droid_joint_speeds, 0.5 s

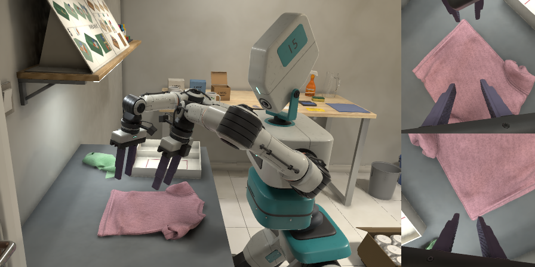R joints 106 9 -95 59 98 -90 -93, 597 -58 79, 16 0 -99, 60 79 9, 40. L joints 128 22 -109 106 106 -75 43, 458 57 103, 30 -1 -95, -55 -82 -16, 55. Torso joints 193. Base. Camera 451 1064 632, -10 -94 -33, -99 9 5

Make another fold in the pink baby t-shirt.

[-0.06, -0.08, 0.03, -0.17, 0.00, -0.04, -0.76, 0.69, 0.08, -0.44, 0.02, -0.01, 0.08, 0.14, 1.09, 0.57, 0.001, 0.000, 0.000, 0.000]
